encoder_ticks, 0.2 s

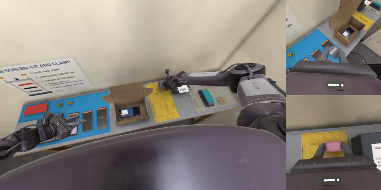R joints 61 41 -110 71 -18 -22 -68, 580 -269 36, 50 1 -87, 2 -100 0, 55. L joints 47 100 -99 123 -4 10 -129, 352 285 209, 47 -55 -69, -76 -65 0, 30. Torso joints 925. Base. Head -11 61. Camera 120 -12 794, 47 -10 -88, -20 -98 0
2743,2520,796,2859,1842,1797,1272,55,2584,3185,920,3450,1999,2161,580,30,925,0,0,2048,1918,2746

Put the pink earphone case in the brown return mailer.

2748,2581,791,3002,1842,1712,1282,51,2584,3185,920,3450,1999,2160,580,30,925,0,0,2048,1918,2745
